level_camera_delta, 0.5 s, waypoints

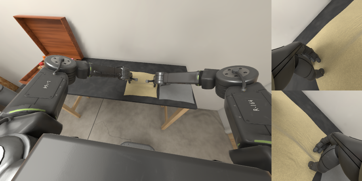R 151 571 459, 0 100 0, 15 0 99, 29, tips 12 19 104, 18 57 104, 4 64 105, -11 59 102, -23 60 92. L -47 571 492, 0 100 0, -16 0 -99, 23, tips 13 -25 103, 18 -54 104, 3 -67 105, -11 -57 102, -24 -59 92. Base. Head 8 55. Camera 1423, 0 82 57, 100 0 0

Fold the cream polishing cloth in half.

R501503501500500500473t501511499i500494500m500493500r500495500l500495500 L499504499499500500489t500494499i500505500m500506500r500502500l501504500 B500500500
